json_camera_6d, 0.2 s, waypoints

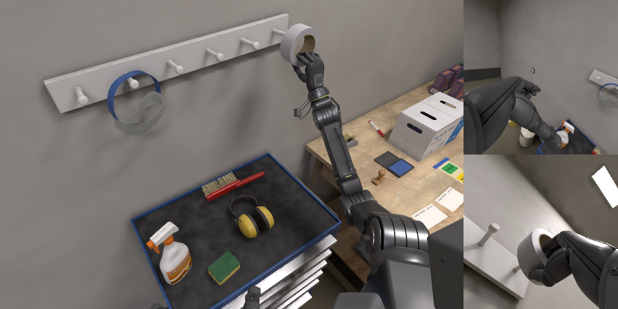R 202 -297 905, -48 -71 51, 7 -61 -79, 14, tips 13 18 104, 18 47 105, 3 43 104, -11 45 102, -23 56 91. L -25 153 293, -16 -13 98, 98 -16 14, 81, tips 13 10 103, 18 -89 104, 3 -90 105, -11 -90 102, -24 -88 86. Camera 977, -3 -71 -70
{"right": {"position": [0.202, -0.297, 0.905], "rotation": [-0.876, 0.338, -0.344, 0.072, -0.614, -0.786], "gripper": 0.014, "thumb": [0.013, 0.018, 0.104], "index": [0.018, 0.047, 0.105], "middle": [0.003, 0.043, 0.104], "ring": [-0.011, 0.045, 0.102], "little": [-0.023, 0.056, 0.091]}, "left": {"position": [-0.025, 0.153, 0.293], "rotation": [-0.135, -0.980, -0.149, 0.977, -0.156, 0.143], "gripper": 0.081, "thumb": [0.013, 0.010, 0.103], "index": [0.018, -0.089, 0.104], "middle": [0.003, -0.090, 0.105], "ring": [-0.011, -0.090, 0.102], "little": [-0.024, -0.088, 0.086]}}

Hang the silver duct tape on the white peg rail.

{"right": {"position": [0.185, -0.313, 0.920], "rotation": [-0.869, 0.335, -0.365, 0.050, -0.674, -0.737], "gripper": 0.000, "thumb": [0.011, 0.055, 0.088], "index": [0.016, 0.028, 0.096], "middle": [0.004, 0.039, 0.102], "ring": [-0.010, 0.041, 0.100], "little": [-0.024, 0.054, 0.091]}, "left": {"position": [-0.025, 0.153, 0.292], "rotation": [-0.135, -0.979, -0.151, 0.977, -0.156, 0.143], "gripper": 0.081, "thumb": [0.013, 0.010, 0.103], "index": [0.018, -0.089, 0.104], "middle": [0.003, -0.090, 0.105], "ring": [-0.011, -0.090, 0.102], "little": [-0.024, -0.088, 0.086]}}
